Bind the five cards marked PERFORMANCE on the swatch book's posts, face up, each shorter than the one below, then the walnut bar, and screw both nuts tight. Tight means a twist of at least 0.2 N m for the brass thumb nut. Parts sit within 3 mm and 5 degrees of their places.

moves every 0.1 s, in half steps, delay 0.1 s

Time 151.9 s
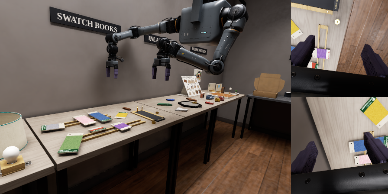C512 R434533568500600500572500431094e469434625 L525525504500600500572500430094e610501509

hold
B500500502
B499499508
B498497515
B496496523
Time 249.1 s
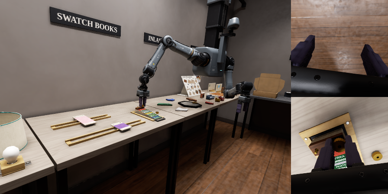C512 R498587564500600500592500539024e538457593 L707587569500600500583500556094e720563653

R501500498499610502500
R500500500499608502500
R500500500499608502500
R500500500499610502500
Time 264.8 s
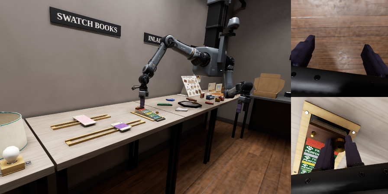C512 R498588564500600500527500596024e541455584 L707587569500600500583500556094e720563653

R503500499500604500500
R503500499500604500500
R501500498500604500500
R501500498500606500500
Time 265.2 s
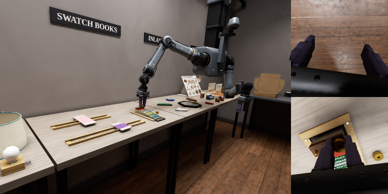C512 R498588564500600500588500547024e538457591 L707587569500600500583500556094e720563653

R501500498498606499500
R501500498497606501500
R500500500500606500500
R500500500500600500500
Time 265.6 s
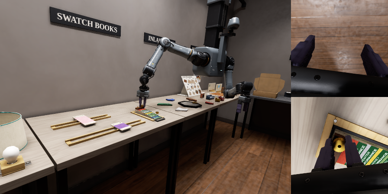C512 R499588564500600500595500470024e535460599 L707587569500600500583500556094e720563653

R500500500500564500500
R500500500500488500500
hold
hold
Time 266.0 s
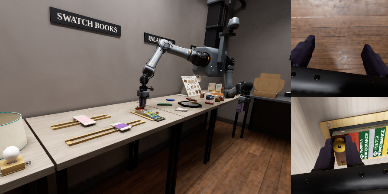C512 R499588564500600500578500437025e534462603 L707587569500600500583500556094e720563653

hold
hold
R500500500500500500518
hold
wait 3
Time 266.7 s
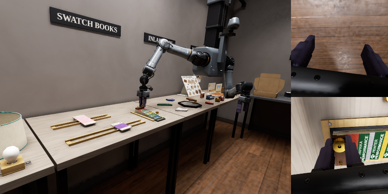C512 R499588564500600500580500441025e534462602 L707587569500600500583500556094e720563653

hold
R500498500
R501482498500498500500
R503464499500492500500
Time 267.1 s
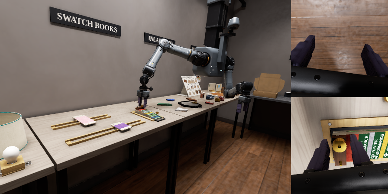C512 R499587564500600500581500441042e535461603 L707587569500600500583500556094e720563653

R516456499500468500500
R530458496501440498500
R542476495501420498500
R546494495500408500500
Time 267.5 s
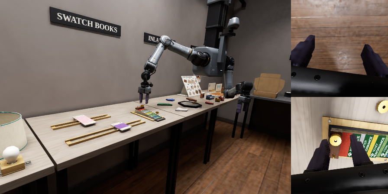C512 R502579563500600500593500462042e537453604 L707587569500600500583500556094e720563653

R548502496500404500500
R548504496501404498500
R548506496500404500500
R548506496500404500500
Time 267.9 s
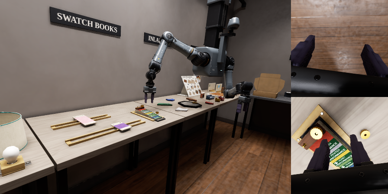C512 R514579562500600500591500542042e542446597 L707587569500600500583500556094e720563653

R548508496500404500500
R548508496501404498500
R546508497501410498500
R541508497500418500500
